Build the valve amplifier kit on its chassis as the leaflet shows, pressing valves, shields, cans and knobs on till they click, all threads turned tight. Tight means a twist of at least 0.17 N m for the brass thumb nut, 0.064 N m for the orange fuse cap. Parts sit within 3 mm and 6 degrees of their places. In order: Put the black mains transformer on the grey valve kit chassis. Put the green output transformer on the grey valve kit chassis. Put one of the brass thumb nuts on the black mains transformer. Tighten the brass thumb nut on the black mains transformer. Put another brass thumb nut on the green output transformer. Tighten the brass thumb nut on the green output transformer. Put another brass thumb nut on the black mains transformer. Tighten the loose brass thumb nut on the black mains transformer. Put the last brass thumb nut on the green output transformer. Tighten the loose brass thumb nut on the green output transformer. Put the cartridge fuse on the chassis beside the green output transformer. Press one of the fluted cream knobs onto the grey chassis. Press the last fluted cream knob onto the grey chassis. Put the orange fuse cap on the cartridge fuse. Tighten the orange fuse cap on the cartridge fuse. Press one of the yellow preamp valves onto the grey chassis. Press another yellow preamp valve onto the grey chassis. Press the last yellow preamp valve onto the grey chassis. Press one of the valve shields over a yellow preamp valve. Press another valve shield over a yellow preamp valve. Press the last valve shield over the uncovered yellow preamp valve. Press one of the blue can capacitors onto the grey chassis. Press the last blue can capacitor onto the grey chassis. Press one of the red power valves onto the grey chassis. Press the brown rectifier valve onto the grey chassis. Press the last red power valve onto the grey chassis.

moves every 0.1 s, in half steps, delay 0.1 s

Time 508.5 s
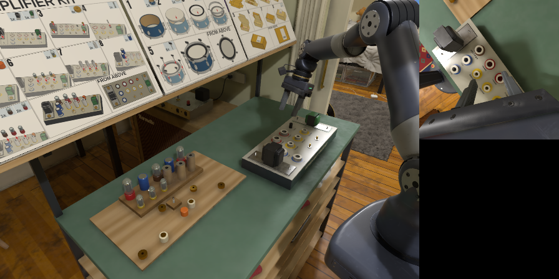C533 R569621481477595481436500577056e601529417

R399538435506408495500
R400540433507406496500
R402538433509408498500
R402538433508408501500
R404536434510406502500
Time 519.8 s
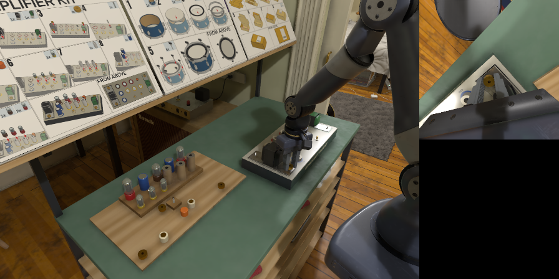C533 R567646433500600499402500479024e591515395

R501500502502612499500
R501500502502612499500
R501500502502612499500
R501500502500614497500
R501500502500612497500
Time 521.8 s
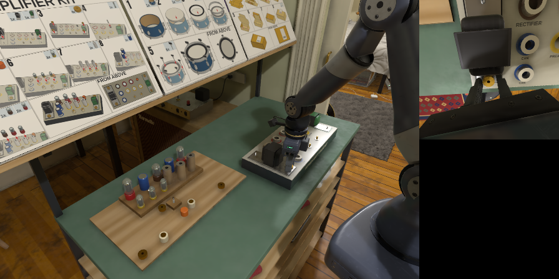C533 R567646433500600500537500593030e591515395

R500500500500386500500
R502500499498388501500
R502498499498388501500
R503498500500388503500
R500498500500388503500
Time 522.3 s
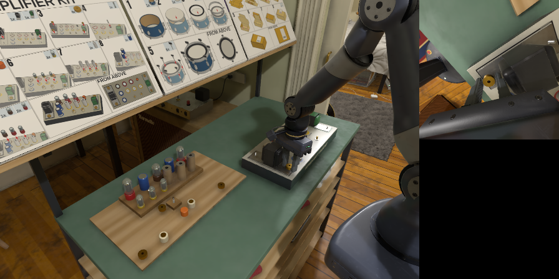C533 R567646433500600500429500571030e591515395

R502500499500388500500
R502500499500386500500
R502500499498388501500
R500500500498388501500
R500500500500388500500
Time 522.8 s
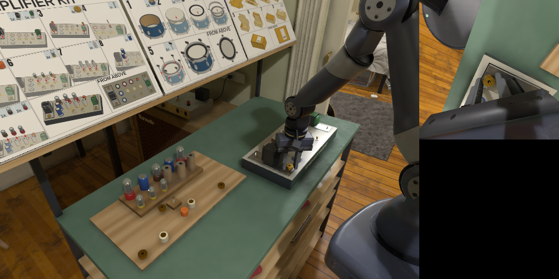C533 R567646433500600500401500485030e591515395

R502498499500386500500
R503498500498388501500
R503498500498386501500
R502500499500388500500
R502500499501388502500
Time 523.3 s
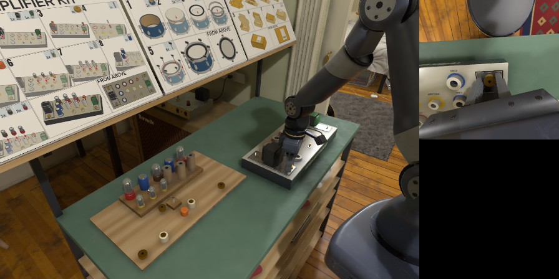C533 R567646433500600500475500403030e591516395

R500500500498388501500
R500498500498386501500
R502498499500388500500
R502498499501388502500
R502500499498388501500
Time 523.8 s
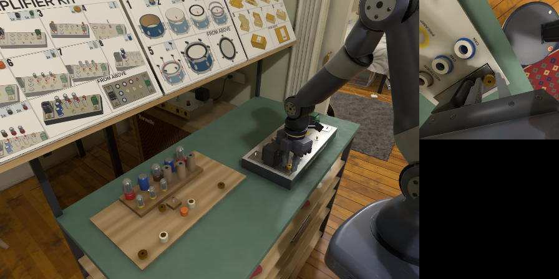C533 R567646433500600500571500430030e591515395

R503500500498386501500
R501500502500388500500
R500498500501386502500
R502498499498396501500
R502498499498434501500
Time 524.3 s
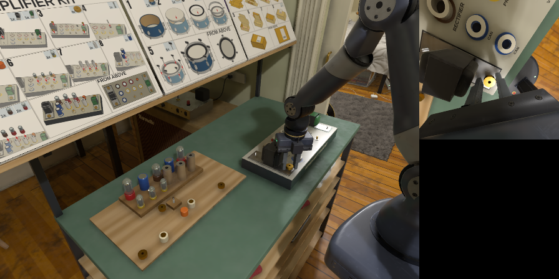C533 R567646433500600500597500525030e591515395

R502500499500476500500
hold
hold
R500500500500546500482
R500500500500594500500
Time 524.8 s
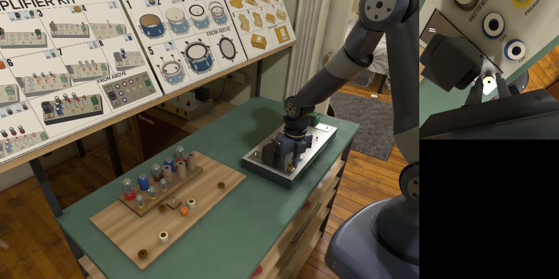C533 R567646433500600500595500532030e591516395

R503498500500612500500
R502498499502612499500
R500498500502614499500
R500498500502614499500
R500498500500614500500
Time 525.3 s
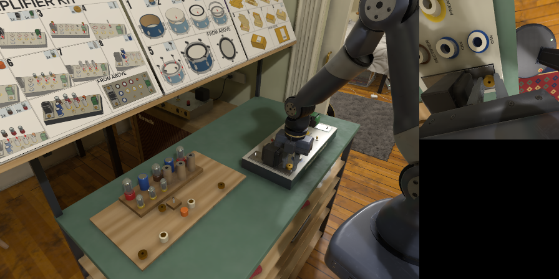C533 R567646433500600500575500434023e591516395

R500498500500612500500
R500498500502612499500
R500498500502612499500
R500498500500612500500
R500498500500614500500
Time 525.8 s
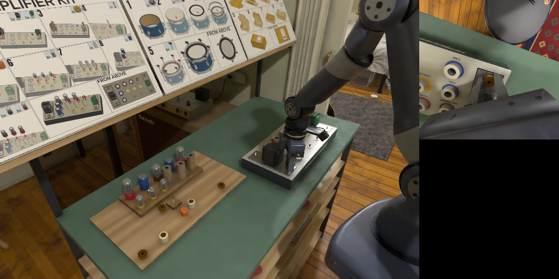C533 R567646433500600500481500402023e591516395

R500500500502614499500
R501500502502612499500
R501500502502612499500
R501500502502612499500
R501500502502614499500
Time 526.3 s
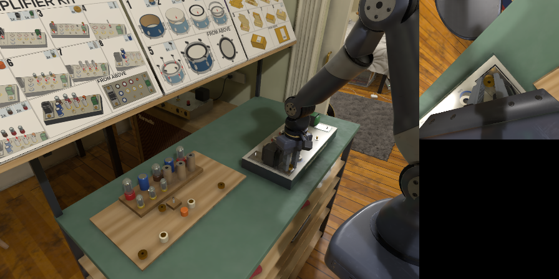C533 R567646433500600500405500468023e591516395

R501500502502614499500
R501500502502612499500
R501500502502612499500
R501500502502614499500
R501500502502614499500
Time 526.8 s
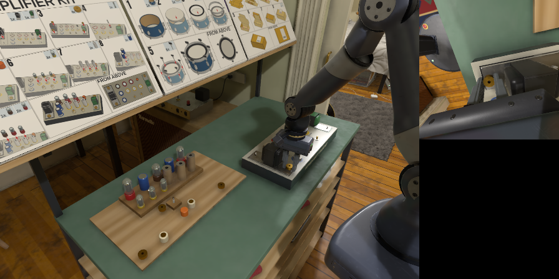C533 R567646433500600500425500566023e591516395

R501500502502614499500
R501500502500614500500
R501500502500612500500
R501500502502612499500
R501500502502612499500
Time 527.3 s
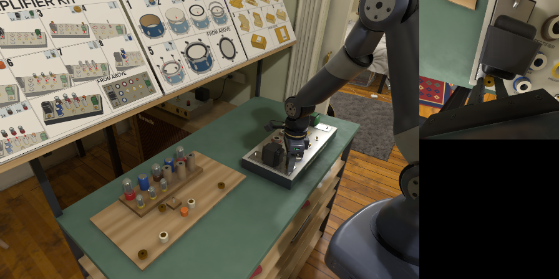C533 R567646433500600500531500595023e591516396

R501500502502604499500
R503500500502568499500
hold
hold
R503500500500500500500
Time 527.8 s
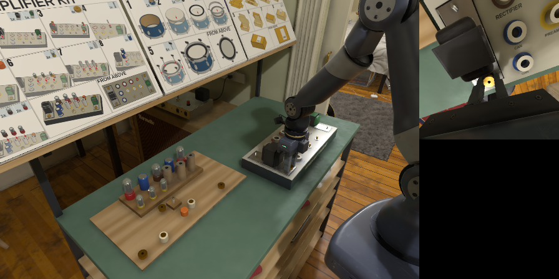C533 R567646433500600500573500568023e591516395

hold
hold
hold
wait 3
R503500500500454500510
R503500500500406500507
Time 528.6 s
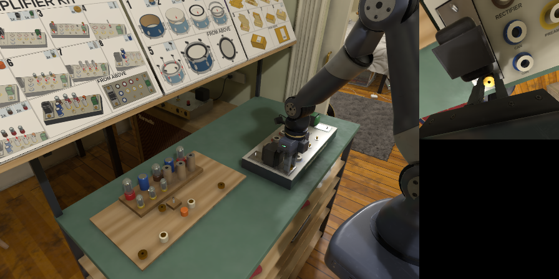C533 R567646433500600500571500571023e591516395

R502500499500388500500
R500498500500386500500
R500498500498388501500
R502500499498388501500
R502500499498388501500
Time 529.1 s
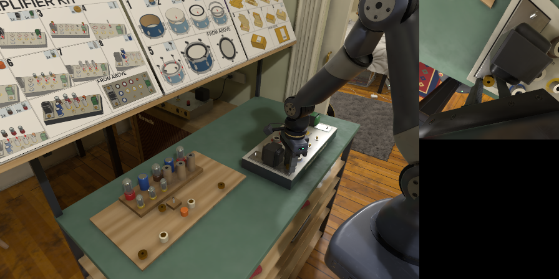C533 R567646433500600500465500594030e591516396

R502498499498388501500
R502498499500386503500
R502500499501386502500
R500500500500388500500
R500500500500388500500
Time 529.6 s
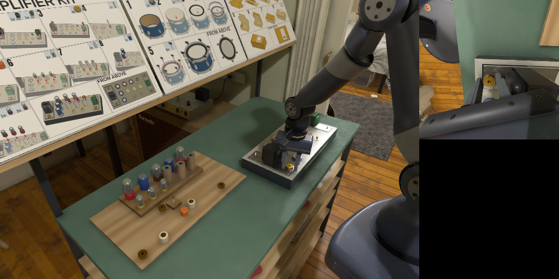C533 R567646433500600500404500526030e591516395

R503498500498388501500
R503498500498386501500
R500498500498386501500
R502500499500386500500
R502500499500388500500
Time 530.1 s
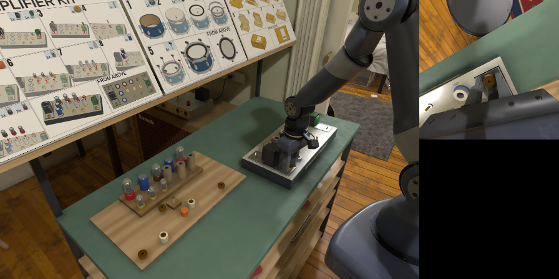C533 R567646433500600500429500429030e591516396

R502500499500388500500
R500500500498386501500
R502498499498386501500
R503498500500388503500
R502498499501386502500
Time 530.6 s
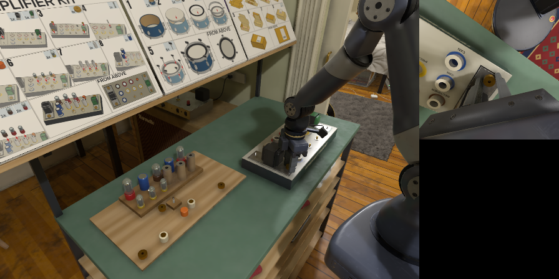C533 R567646433500600500527500404030e591516396

R500500500500388500500
R500500500500388500500
R502500499498388501500
R502498499498388501500
R503498500500390500500
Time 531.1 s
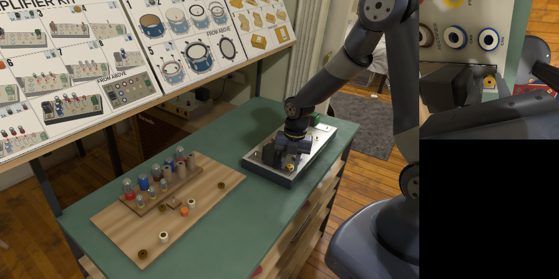C533 R567646433500600500597500475030e591516396

R503498500501394502500
R502500499500432503500
hold
hold
hold
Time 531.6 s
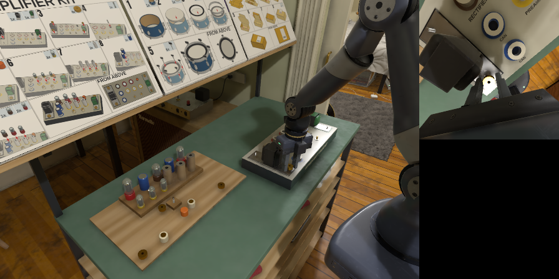C533 R567646433499600500594501535030e591516396

R500498500502546499482
R500498500502594499500
R502500499500612500500
R502500499500614500500
R502500499500614500500
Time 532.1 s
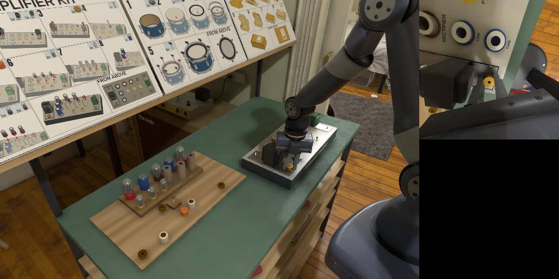C533 R567646433500600500596500471022e591516395

R502500499500612500500
R500500500499612498500
R500500500499614498500
R500500500502614499500
R500500500502612499500
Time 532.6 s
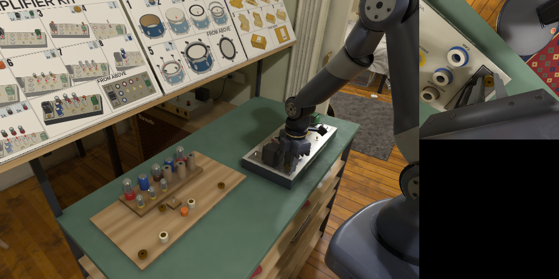C533 R567646433500600500511500401022e591516395

R500500500500612500500
R498500501500612500500
R498500501500612500500
R498500501502614499500
R500500503502614499500
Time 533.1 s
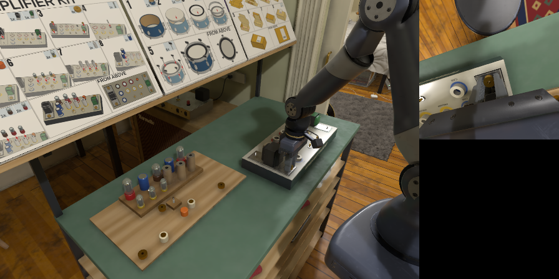C533 R567646433500600500426500433022e591516395

R500500503502614499500
R500500503502614499500
R500500503502614499500
R501500502502614499500
R501500502502612499500
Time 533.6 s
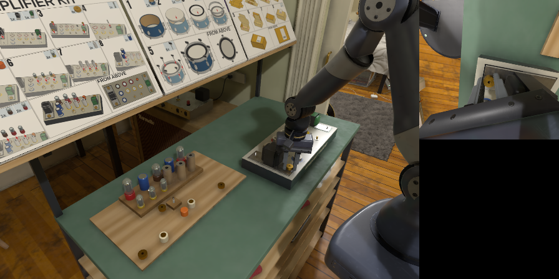C533 R567646433499600500409500541022e591516395

R503500503500612497500
R503500503500614497500
R503500503502612499500
R501500502502614499500
R503500500500614497500
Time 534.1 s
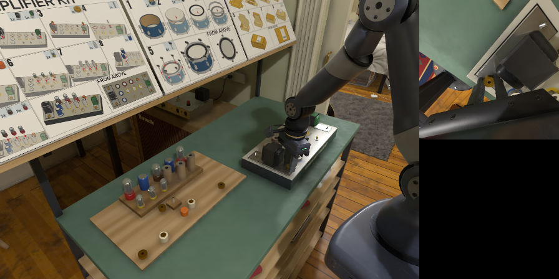C533 R567646433499600500480500598022e591516396

R503500500500612497500
R503500500500610497500
R503500500502606499500
R503500500502566499500
hold
